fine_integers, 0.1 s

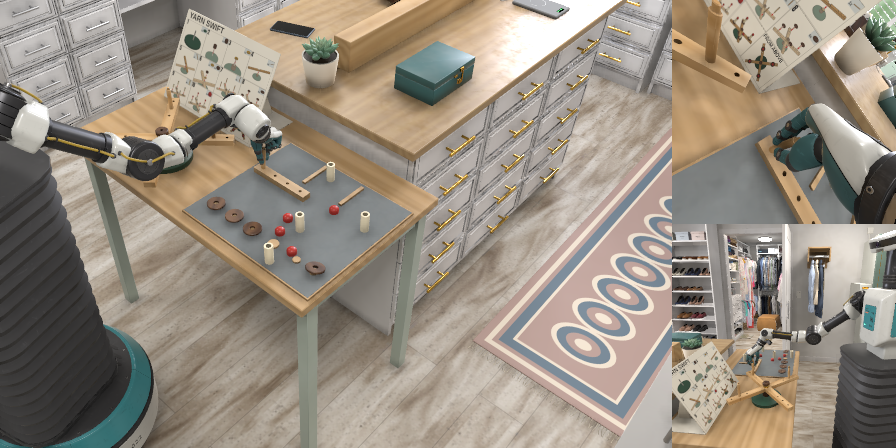R 606 -418 866, 0 0 -100, 96 28 0, 3, tips 15 36 124, 25 52 126, 6 58 125, -10 40 61, -21 40 55. Base. Camera -706 -1302 2088, 65 32 -69, 46 -89 2
60596,-41815,86615,18847,25125,15,341,1511,3625,12418,2469,5179,12593,630,5755,12537,-971,4013,6090,-2113,3988,5499,0,0,0

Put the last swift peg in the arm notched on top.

60659,-41875,88357,18846,25113,18,0,1592,4303,12207,2353,4879,12475,607,5305,12358,-972,4063,5880,-2107,4024,5341,-14,22,-3
